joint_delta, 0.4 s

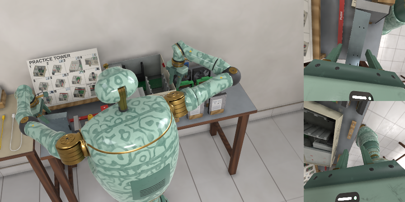R joints 71 92 -54 123 -111 118 64, 323 -388 1081, -6 20 -98, -94 -33 -1, 38. L joints 82 29 -76 39 131 -107 -68, 603 284 929, -12 -33 -94, -94 34 0, 72. Torso joints 346. Base. Camera -793 260 2238, 65 -29 -70, -46 -88 -6

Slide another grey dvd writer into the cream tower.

L463481507474464547458500 B500500500
